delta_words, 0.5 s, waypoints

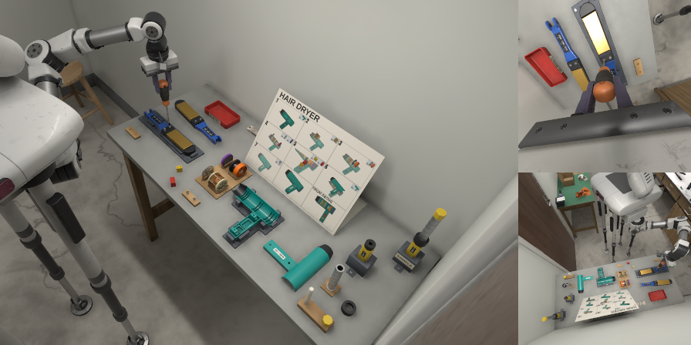R -277 803 1077, 0 100 0, -84 0 -55, 31. Base. Camera 1021, 5 75 66, 100 -7 0

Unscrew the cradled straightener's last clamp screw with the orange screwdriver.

R left 2 down 9 away 1 cw 42 close 10 B500500500
